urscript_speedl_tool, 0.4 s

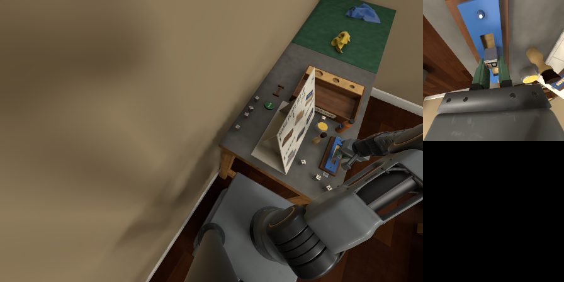R 615 725 274, -2 99 16, -83 -11 55, 19. Base. Head 31 65. Camera 791, 0 90 43, 100 0 0

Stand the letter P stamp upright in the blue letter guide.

speedl(in_tool([0.039, -0.001, 0.006, 0.00, 0.00, 0.00]), a=5)
rq_move(224)
set_base([0.000, 0.000, 0.000])
set_head([0.00, 0.00])
